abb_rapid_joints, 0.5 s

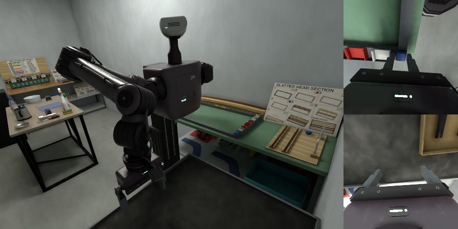R joints -4 123 -7 107 -69 29 111, 385 -476 1042, 0 0 -100, 0 -100 0, 110. L joints 92 146 112 56 70 11 -114, -456 320 843, 0 0 -100, -1 -100 0, 34. Torso joints 734. Base. Camera 708 -632 1441, -69 60 -40, 68 72 -9
T_ROB_R: MoveAbsJ [-3.8,123.4,-6.7,106.6,-69.1,28.8,111.1], vmax, fine, tool0;
T_ROB_R: g_MoveTo 110.0;
T_ROB_L: MoveAbsJ [92.1,145.8,111.9,55.6,69.6,11.2,-114.1], vmax, fine, tool0;
T_ROB_L: g_MoveTo 33.9;
Set_torso [734.4];
Set_base [0.0,0.0,0.0];

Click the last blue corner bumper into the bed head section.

T_ROB_R: MoveAbsJ [-3.9,123.4,-6.6,106.6,-69.1,28.8,111.2], vmax, fine, tool0;
T_ROB_L: MoveAbsJ [89.9,144.1,111.1,58.2,71.8,10.9,-114.4], vmax, fine, tool0;
T_ROB_L: g_MoveTo 30.9;
Set_base [-0.1,0.0,0.0];
